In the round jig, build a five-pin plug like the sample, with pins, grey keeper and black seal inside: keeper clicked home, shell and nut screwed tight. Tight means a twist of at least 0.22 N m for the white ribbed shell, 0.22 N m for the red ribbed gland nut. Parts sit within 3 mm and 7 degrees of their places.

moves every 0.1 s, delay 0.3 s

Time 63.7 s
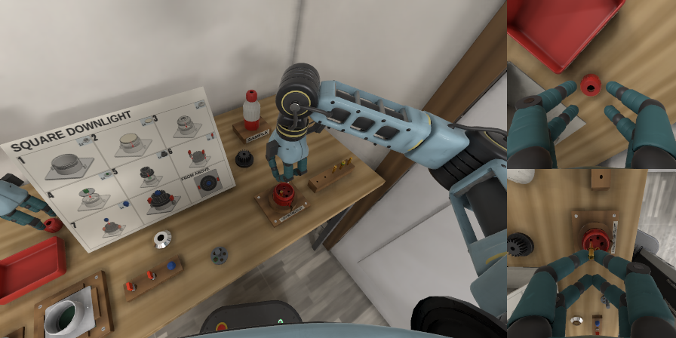C552 R517602323501600500551499414002t519491631i519509631m481506630r481495630e588562299 L363621305500600500403500524036t518526631i519474631m481474631r481526631e373550230 E494553

R501501499t500505498i500492497m500494497r500506497
Rt500504498i500493497m500496498r500504498
Ri500493497
R501500499
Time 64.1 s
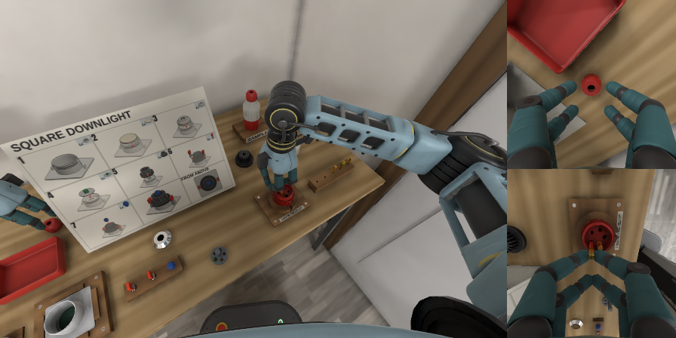C552 R514607322500600499551499414002t519491631i519509631m481506630r481495630e586565299 L363621305500600500403500524036t518526631i519474631m481474631r481526631e372550230 E494553

R501503499
R500505498
R500506498
R500506499
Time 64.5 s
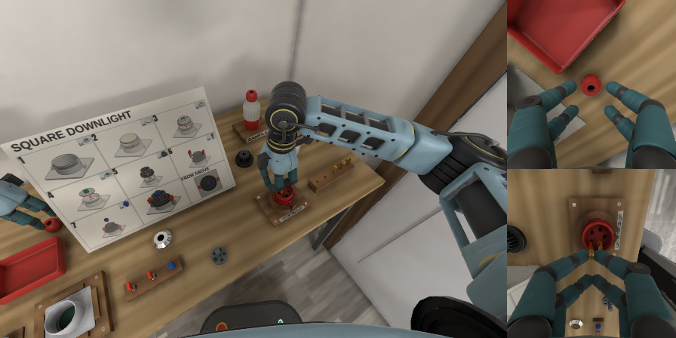C552 R514607322500600499551499414003t519490631i519510631m481507630r481495630e587565299 L363621305500600500403500524036t518526631i519474631m481474631r481526631e373550230 E494553

R501505499
R501506499
R501507499
R501508499
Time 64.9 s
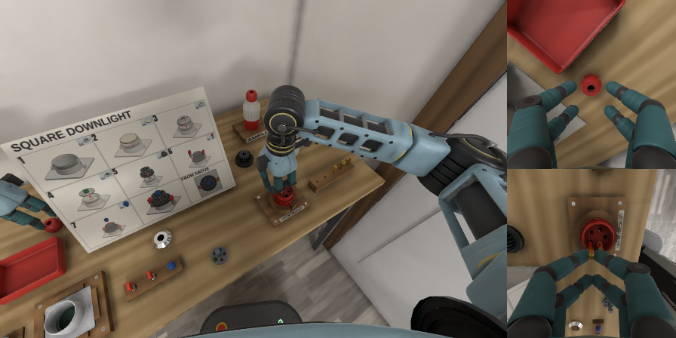C552 R514609322500600499551499414003t519490631i519510631m481507630r481495630e586566299 L363621305500600500403500524036t518526631i519474631m481474631r481526631e373550230 E494553

R501510500
R501510499
R501507499501500500500
hold
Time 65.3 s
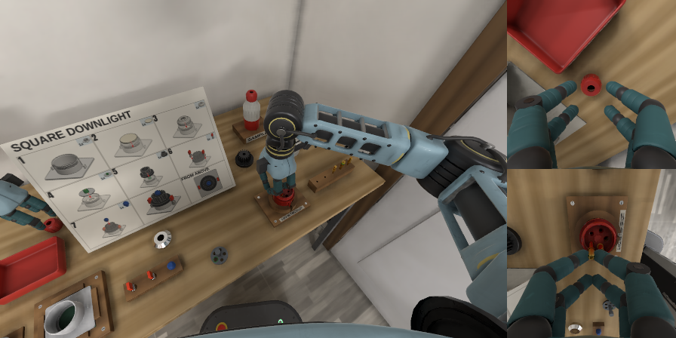C552 R514612322500600499551499414003t519490631i519510631m481507630r481495630e586567299 L363621305500600500403500524036t518526631i519474631m481474631r481526631e373550230 E494553

R501501499
hold
hold
hold
